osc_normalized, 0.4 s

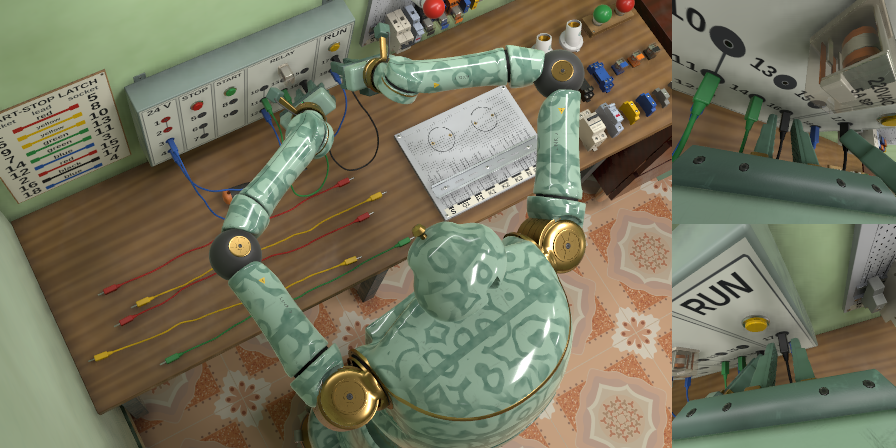R 645 -187 1040, 71 6 -70, -15 -96 -24, 21. L 660 -109 988, 64 -48 -61, -12 -84 53, 21. Base. Camera 17 493 2606, 21 -27 -94, -60 -79 10

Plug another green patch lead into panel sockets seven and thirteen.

[-0.199, -0.006, 0.135, -0.021, 0.004, -0.108, 0.62, -0.135, 0.218, 0.217, 0.000, 0.000, 0.000, 0.62, -0.004, 0.001, 0.000]
